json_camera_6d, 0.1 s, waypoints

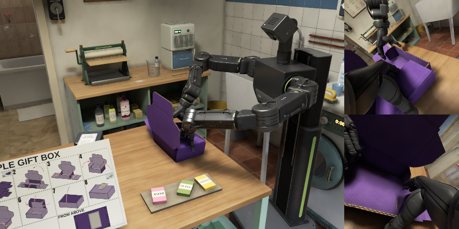R 29 65 1573, 10 95 28, -98 15 -16, 81, tips 13 -13 102, 18 92 103, 4 93 104, -10 93 100, -24 90 84. L 78 138 1403, 9 90 43, 30 39 -87, 76, tips 13 11 103, 17 -85 105, 3 -71 105, -10 -76 102, -23 -79 90. Base. Camera 765, -3 -91 -41
{"right": {"position": [0.029, 0.065, 1.573], "rotation": [0.191, 0.261, -0.946, -0.977, 0.145, -0.157], "gripper": 0.081, "thumb": [0.013, -0.013, 0.102], "index": [0.018, 0.092, 0.103], "middle": [0.004, 0.093, 0.104], "ring": [-0.010, 0.093, 0.100], "little": [-0.024, 0.090, 0.084]}, "left": {"position": [0.078, 0.138, 1.403], "rotation": [0.950, -0.208, 0.234, 0.300, 0.389, -0.871], "gripper": 0.076, "thumb": [0.013, 0.011, 0.103], "index": [0.017, -0.085, 0.105], "middle": [0.003, -0.071, 0.105], "ring": [-0.010, -0.076, 0.102], "little": [-0.023, -0.079, 0.090]}, "base": [0.000, 0.000, 0.000]}

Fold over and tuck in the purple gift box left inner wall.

{"right": {"position": [0.030, 0.064, 1.574], "rotation": [0.194, 0.267, -0.944, -0.976, 0.144, -0.160], "gripper": 0.081, "thumb": [0.013, -0.014, 0.102], "index": [0.018, 0.092, 0.103], "middle": [0.004, 0.093, 0.104], "ring": [-0.010, 0.094, 0.100], "little": [-0.024, 0.091, 0.083]}, "left": {"position": [0.081, 0.138, 1.404], "rotation": [0.928, -0.235, 0.290, 0.362, 0.379, -0.852], "gripper": 0.072, "thumb": [0.012, 0.010, 0.102], "index": [0.018, -0.083, 0.105], "middle": [0.003, -0.064, 0.105], "ring": [-0.010, -0.071, 0.102], "little": [-0.023, -0.073, 0.092]}, "base": [0.000, 0.000, 0.000]}
